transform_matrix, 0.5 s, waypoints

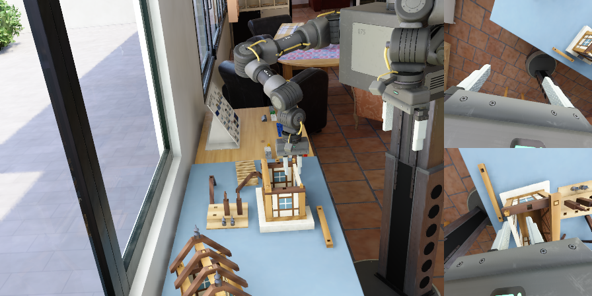R 414 -82 225, 0 0 -100, 87 -48 0, 34. L 442 401 539, 0 0 -100, -26 -97 0, 110. Base. Camera 1201 1052 978, -38 -82 -42, -89 45 -10
right matrix: 0.485 0.875 -0.003 0.414 0.875 -0.485 -0.002 -0.082 -0.003 -0.002 -1.000 0.225; gripper: 0.034
left matrix: 0.966 -0.258 -0.003 0.442 -0.258 -0.966 -0.003 0.401 -0.002 0.004 -1.000 0.539; gripper: 0.110
base: 0.000 0.000 0.000

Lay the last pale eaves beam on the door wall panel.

right matrix: 0.492 0.871 -0.004 0.370 0.871 -0.492 -0.003 0.001 -0.005 -0.002 -1.000 0.158
left matrix: 0.966 -0.258 -0.002 0.442 -0.258 -0.966 -0.003 0.400 -0.001 0.004 -1.000 0.540
